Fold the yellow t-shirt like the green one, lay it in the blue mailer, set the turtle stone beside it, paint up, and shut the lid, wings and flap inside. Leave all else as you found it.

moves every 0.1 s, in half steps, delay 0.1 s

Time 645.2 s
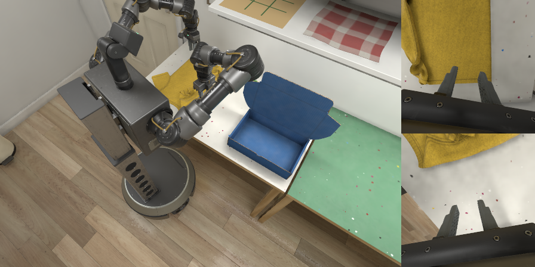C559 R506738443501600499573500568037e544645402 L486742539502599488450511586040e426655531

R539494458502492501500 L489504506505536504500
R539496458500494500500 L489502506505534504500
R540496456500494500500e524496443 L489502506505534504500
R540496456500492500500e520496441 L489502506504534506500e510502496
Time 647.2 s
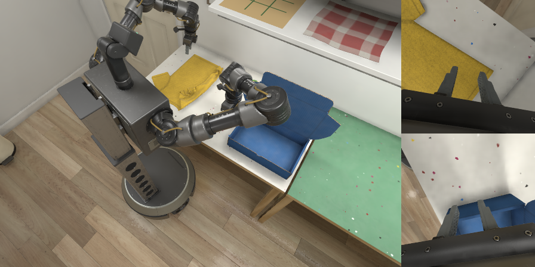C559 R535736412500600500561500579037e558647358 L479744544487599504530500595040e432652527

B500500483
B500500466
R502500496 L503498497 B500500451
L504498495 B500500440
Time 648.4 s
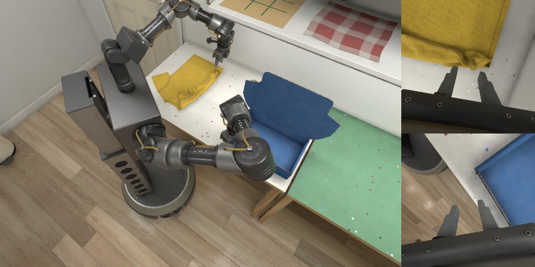C559 R534736371500600500584500555037e538647312 L526744514489599508560500580040e475652514

L499500502
hold
hold
hold
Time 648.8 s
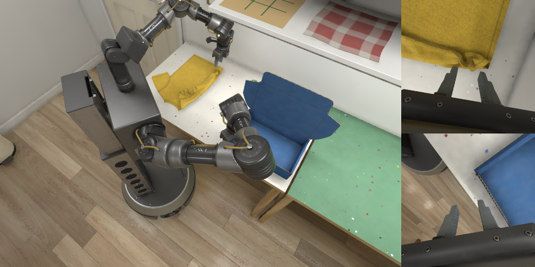C559 R534736371500600500584500555037e538647313 L526744514489599508560500580040e475652514

R500500500
hold
hold
L505502498501500503500
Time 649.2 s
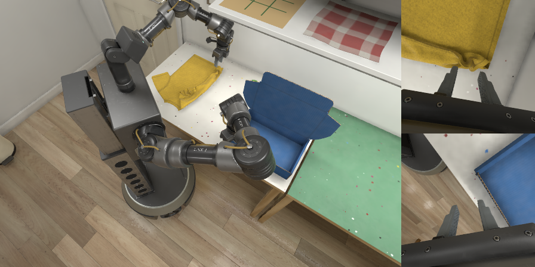C559 R534736371500600500584500555037e538647313 L525744515489599508560500580040e475652514

L512506496503500503497
L517510496505500504500
L519512497506500507500
L519514497506500507500
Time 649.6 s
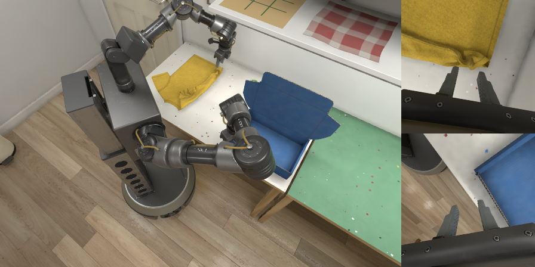C559 R534736371500600500584500555037e538647313 L529747514484598511560500580037e480655509

L517514496506500507500
L514516497505500509500
L513518499507500509497
L513520499507500509500
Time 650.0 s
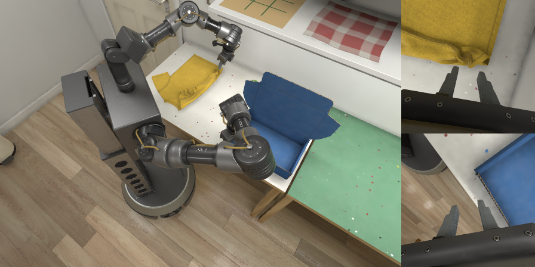C559 R534736371500600500584500555037e538647313 L532749514479597515560501580034e487660500

L511522500508500508500
L507522503510500508500
L503522503509500510500
L504522502507502509500
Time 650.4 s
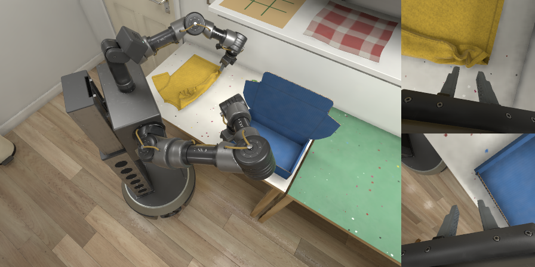C559 R534736371500600500584500555037e538647313 L533755514472594521560500580034e493667492

L501522503506502507497
L498524504
L495524507
L493522506
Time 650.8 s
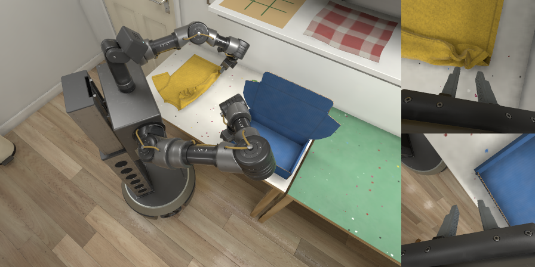C559 R534736371500600500584500555037e538647313 L533759514470593523561500580031e495673489

L491520505
L491520505
L492516503
L495510502
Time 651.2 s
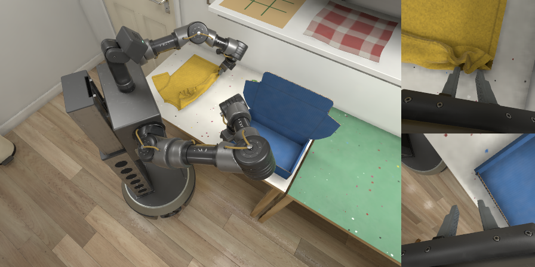C559 R534736371500600500584500555037e538647313 L532763515470593523561500580031e495674492

hold
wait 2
L499502502
L497504503
L495504502
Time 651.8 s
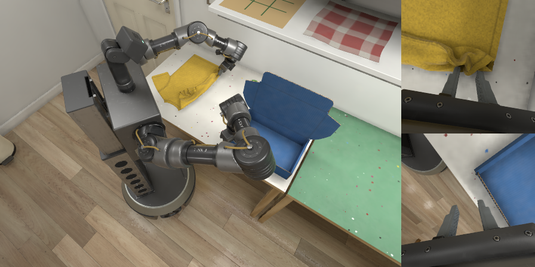C559 R534736371500600500584500555037e538647313 L531764516470593523561500580031e494675493

L497504501
L498502499
hold
hold
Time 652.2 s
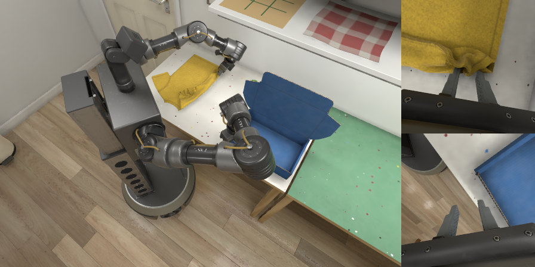C559 R534736371500600500584500555037e538647313 L531764516470593523561500580031e494675493

L500500500500500500496
hold
hold
hold
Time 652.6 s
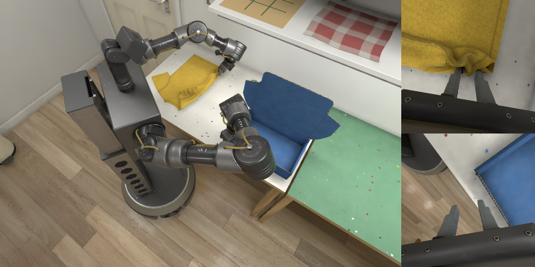C559 R534736371500600500584500555037e538647313 L531764516470593523561500580027e494675493

L500500500500500500495
hold
hold
hold
L498498499500500500495
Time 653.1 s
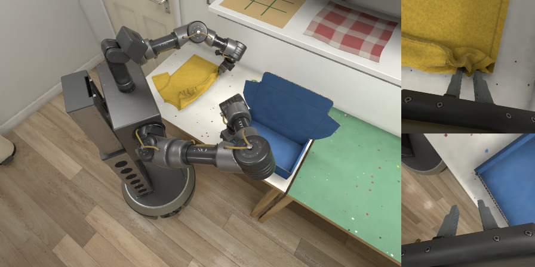C559 R534736371500600500584500555037e538647313 L531764516470593523561500580017e494675493

hold
hold
hold
L500500500500500500495
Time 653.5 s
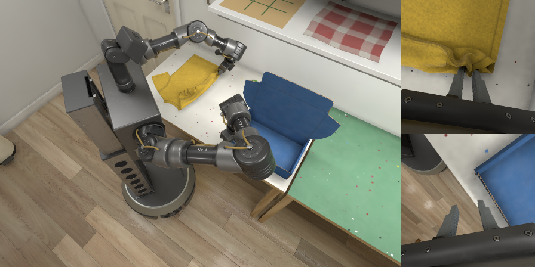C559 R534736371500600500584500555037e538647313 L531764516470593523561500580017e494675493

hold
hold
hold
L500500500500500500496
hold
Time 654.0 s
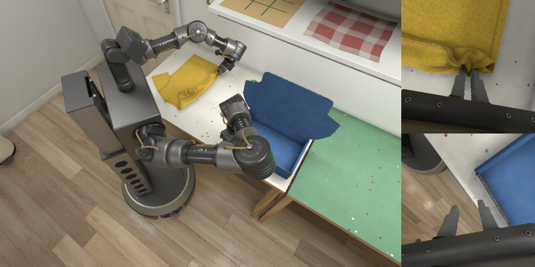C559 R534736371500600500584500555037e538647313 L531764516470593523560500580006e494675493

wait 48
L500500500500500500495
hold
hold
hold
hold
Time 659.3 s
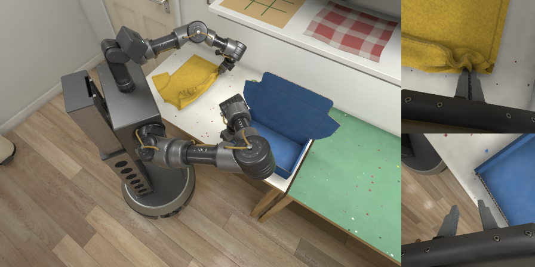C559 R534736371500600500584500555037e538647313 L531764516470593523561500580002e494675493

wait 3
L501494503497500497500
L502488505493500491500
L502484505490500487500
L502482505488500486500e471478553
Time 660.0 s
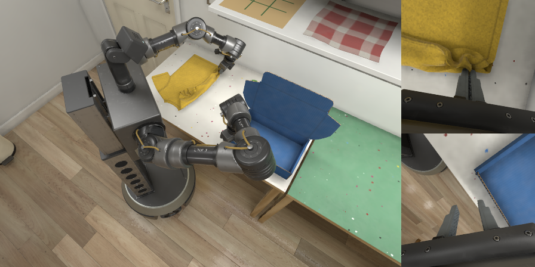C559 R534736371500600500584500555037e538647313 L531762517476595518561500579002e491671499

L504480506487500484500
L506480507487498484500
L506482507486500481500
L505484504484500480500
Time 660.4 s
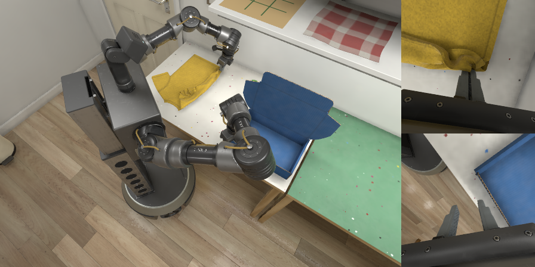C559 R534736371500600500584500555037e538647313 L532758518488599509561500580002e484667510

L504486506484500480500
L506488507484500480500
L506492507483500478500
L507492505483500478500
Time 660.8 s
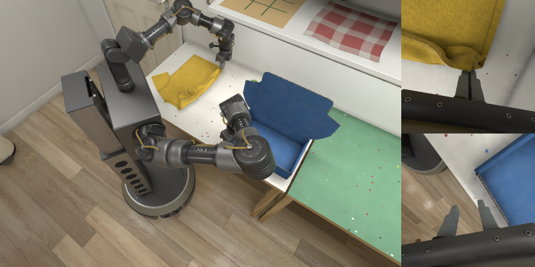C559 R534736371500600500584500555037e538647313 L533756519503600498560500580002e474665522

L506490507483500478500
L506490507483500478500
L504492506483500478500
L504492506482500480500
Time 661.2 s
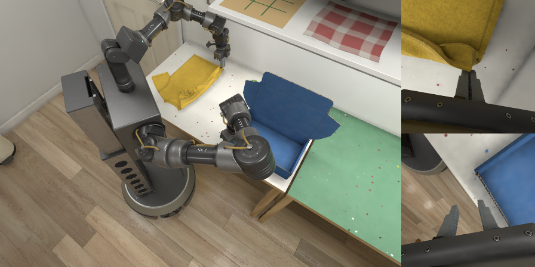C559 R534736371500600500584500555037e538647313 L534754520517598488560499580002e464666533

L505492504482500480500
L505494504484500480500
L505496504486500481500
L504494506486500481500
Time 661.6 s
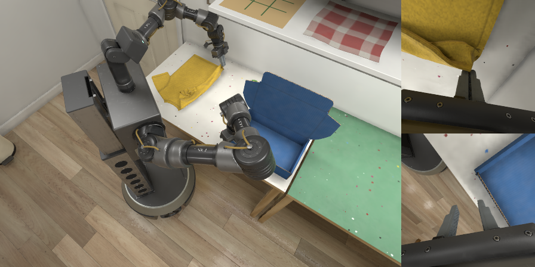C559 R534736371500600500584500555037e538647313 L536753521530593477560500580002e454670540

L503496503487500484500
L501496503489500485500
L501496503490500487500
L500498504491500490500
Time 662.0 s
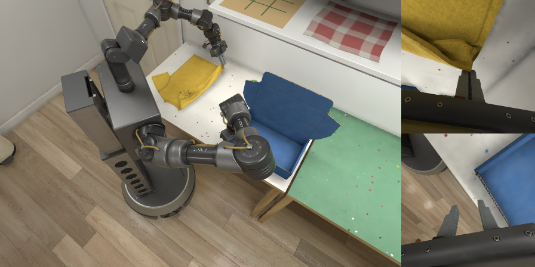C559 R534736371500600500584500555037e538647313 L536752522541586469560500580002e447674545

L501498503494500493500
hold
hold
hold
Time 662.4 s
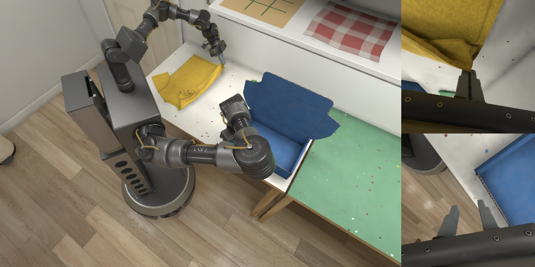C559 R534736371500600500584500555037e538647313 L536752522542585468560500580002e446676546

hold
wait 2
L497500503497500497500
L493500506495500491500
L490500509490500487500
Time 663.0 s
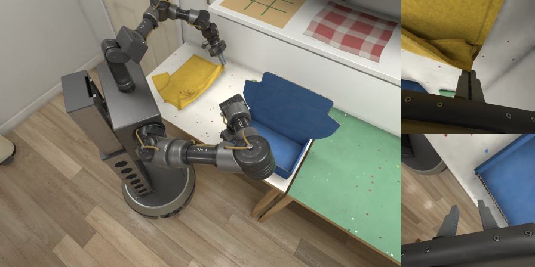C559 R534736371500600500584500555037e538647313 L536752523544583467560500580002e443677547

L490502509488500486500
L489502511487500484500
L488502512487500484500
L486504512487500484500
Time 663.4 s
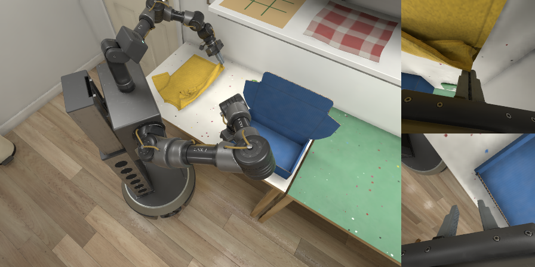C559 R534736371500600500584500555037e538647313 L533752525553575460560500580002e435682551

L486506512486500481500
L488506512484500480500
L488508512484500480500
L488510512486500481500
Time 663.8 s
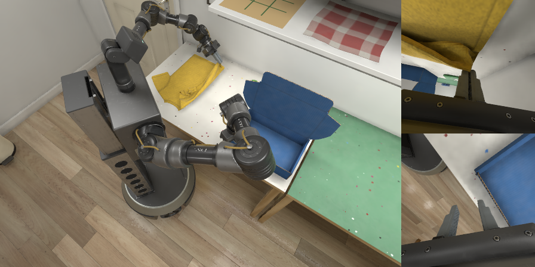C559 R534736371500600500584500555037e538647313 L531754527562563453561500580002e427689553

L488512512486500481500
L489512511486500481500
L489514511486500481500
L490516509487500484500
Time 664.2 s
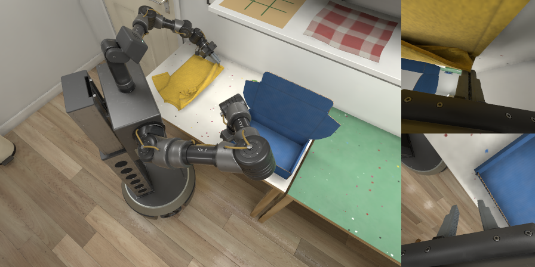C559 R534736371500600500584500555037e538647313 L529756530569549447561500580002e421696554

L492516510489500485500
L493514506490498487500
L493512506491498490500
L497506503494500493500
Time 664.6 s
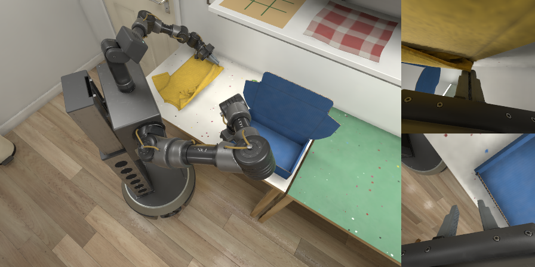C559 R534736371500600500584500555037e538647313 L527760531574538444560500580002e418702554

hold
hold
hold
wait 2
L500506496503500503500
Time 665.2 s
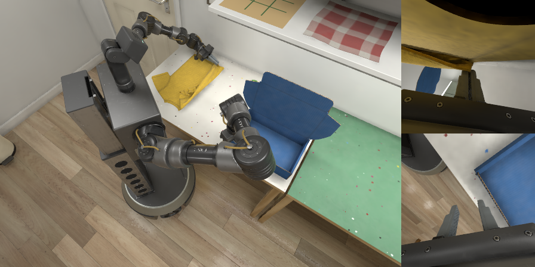C559 R534736371500600500584500555037e538647313 L527760531574537444560500580002e418702554

L499510493506500507500
L499512491507500509500
L499510491509500510510
L499510493506500507508
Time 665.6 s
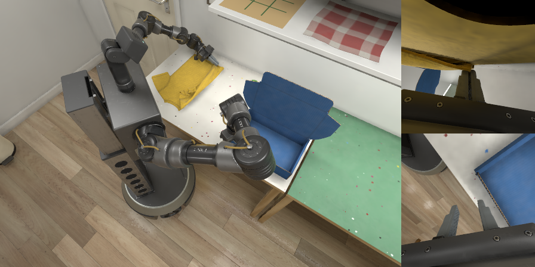C559 R534736371500600500584500555037e538647313 L527762530572544446560500580002e419701554

L498506499503500503518
hold
L497500503500500500516
L494498504
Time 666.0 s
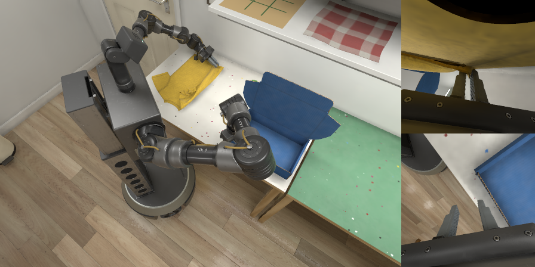C559 R534736371500600500584500555037e538647313 L526763530571545446560500580025e419700554

L491496507500500500503
L479484515
L467472523
L465464522
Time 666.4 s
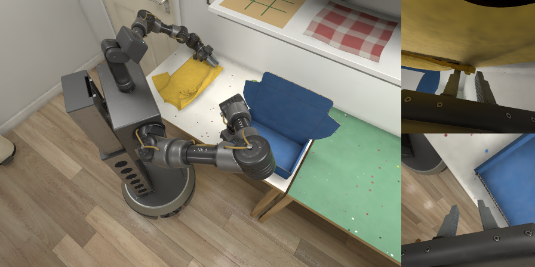C559 R534736371500600500584500555037e538647313 L523761532571546446560500580028e415698555

L472464516503502503504
L478468506509506510500
L482470497514508514500e498454504
L479472487515508517500e499456502
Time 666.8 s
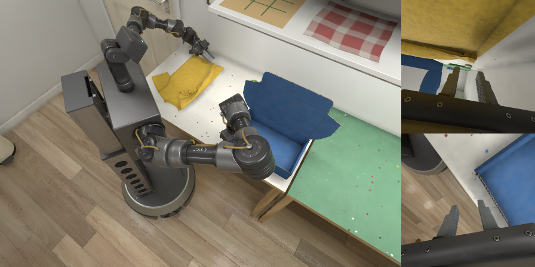C559 R534736371500600500584500555037e538647313 L517753535567552447563499578032e411692555

L474470479516508520503e498460499
L471470471518508520500e498462499
L471470466518510518500e503458497
L469474461518510520500e505460498
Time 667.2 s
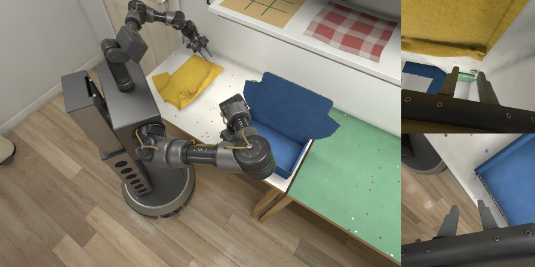C559 R534736371500600500584500555037e538647313 L512748530558565450566499575035e410684555

L467478458519510521505
L467484458519510521500
L469492459519512521500
L473498461519510521500
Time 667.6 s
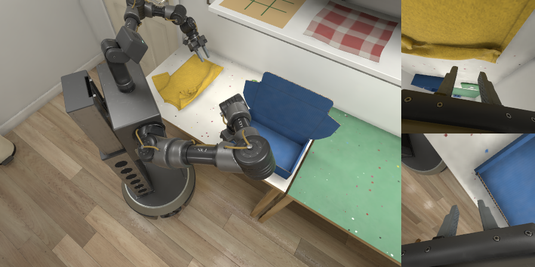C559 R534736371500600500584500555037e538647313 L506744522544578456571499570040e413677554

L475502461523510518500
L475502461525510517500
L475504461525510517500
L477502462524508516500
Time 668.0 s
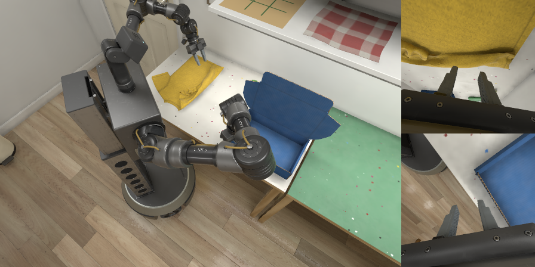C559 R534736371500600500584500555037e538647313 L500744514531590468576497564040e421670552

L477504462524508516500
L477502462524510516500
L476502460525510517500
L476500460525508517500e569454464
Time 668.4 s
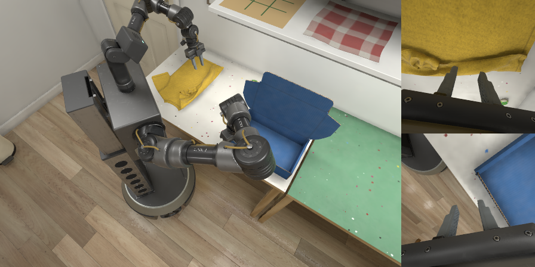C559 R534736371500600500584500555037e538647313 L495745505516597484581496558040e433663548

L478500458524508514503e571454458
L480500459522508516500
L479500461522508516500
L481500462522508514500
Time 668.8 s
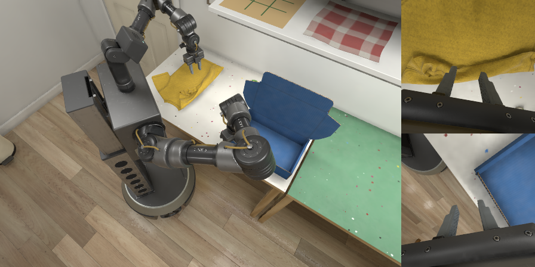C559 R534736371500600500584500555037e538647313 L490745497505600500585495553043e448655539

L482500460522508514500e574460431
L482500460522508516500e573458424
L484498461520508515500e567456417
L485498463519508512500e562458413
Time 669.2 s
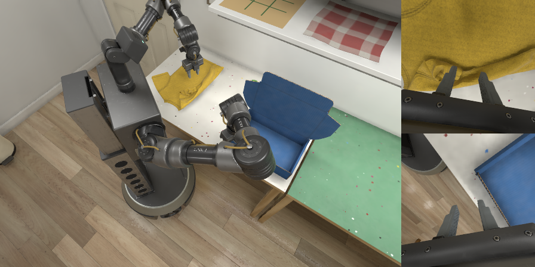C559 R534736371500600500584500555037e538647313 L487745490497599514588496548043e463646524

L485500463519506512500e557468415
L487500464517506511500
L488498467517506511500
L489498469515506511500
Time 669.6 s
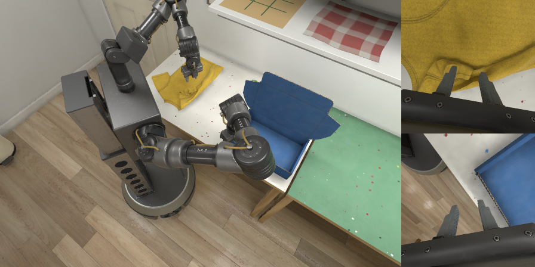C559 R534736371500600500584500555037e538647313 L485745482490596527590497543043e474642507

L489498469513506510500
L491500470511504509500e532492433
L493500475512504507500e525488435
L495500485
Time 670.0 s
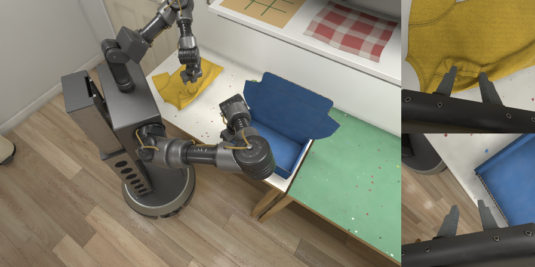C559 R534736371500600500584500555037e538647313 L483744476485592537592500540043e481640493

hold
hold
hold
hold
